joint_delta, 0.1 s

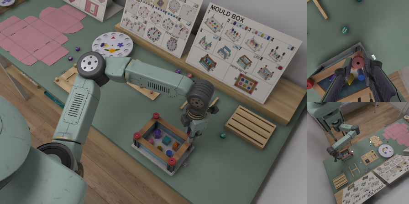R joints -21 108 83 106 71 92 -46, 612 -265 127, 0 0 -100, -65 -76 0, 25. Torso joints 619. Base. Camera 133 -368 987, 51 28 -81, 48 -88 0

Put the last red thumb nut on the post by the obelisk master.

R500495507506507493498475 B500500500
